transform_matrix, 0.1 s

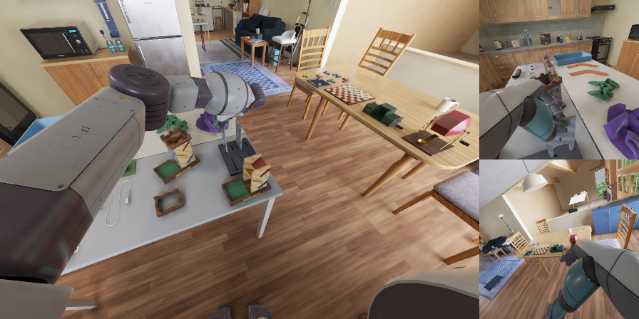R 338 -593 608, 73 31 -61, 36 -93 -5, 119, tips 21 -14 152, 30 130 154, 6 130 155. L 847 32 218, 41 17 -90, 30 -95 -4, 1, tips 22 -47 153, 30 -67 155, 6 -69 154. Base. Head -4 48. Camera 127 -6 731, 66 -5 -75, -8 -100 0
right matrix: 0.585 0.362 0.725 0.338 0.187 -0.931 0.314 -0.593 0.789 -0.048 -0.613 0.608; gripper: 0.119; thumb: 0.021 -0.014 0.152; index: 0.030 0.130 0.154; middle: 0.006 0.130 0.155
left matrix: 0.861 0.299 0.412 0.847 0.250 -0.953 0.170 0.032 0.444 -0.043 -0.895 0.218; gripper: 0.001; thumb: 0.022 -0.047 0.153; index: 0.030 -0.067 0.155; middle: 0.006 -0.069 0.154
base: 0.000 0.000 0.000
head: -0.076 0.843

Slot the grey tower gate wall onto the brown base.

right matrix: 0.586 0.362 0.725 0.338 0.187 -0.931 0.314 -0.594 0.789 -0.048 -0.613 0.608
left matrix: 0.858 0.317 0.404 0.810 0.266 -0.947 0.178 0.027 0.439 -0.045 -0.897 0.227; gripper: 0.000; thumb: 0.023 -0.065 0.146; index: 0.030 -0.056 0.150; middle: 0.006 -0.064 0.151
